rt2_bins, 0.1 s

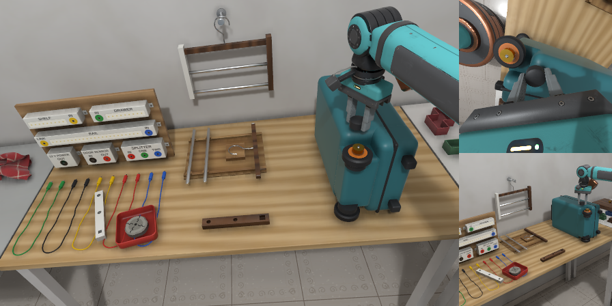R 654 -96 1068, 1 0 -100, 99 14 1, 37. Camera 160 393 1570, 72 -22 -66, -39 -91 -12

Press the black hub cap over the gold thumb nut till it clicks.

0 119 134 127 128 128 128 192
